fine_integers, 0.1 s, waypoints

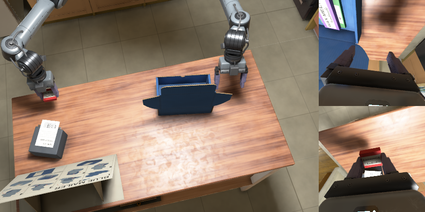R 460 -414 118, 17 5 -98, -30 95 0, 53. L 349 330 163, 42 7 -91, -18 98 -1, 94. Base. Camera 965 148 1343, -38 -7 -92, -13 99 -2
45981,-41435,11807,-4551,29307,420,5259,34921,33028,16291,-2454,26944,474,9374,0,0,0

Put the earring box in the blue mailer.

45835,-41148,11658,-4456,29317,399,5132,34717,33300,16251,-2449,26957,496,9374,-6326,4665,1089
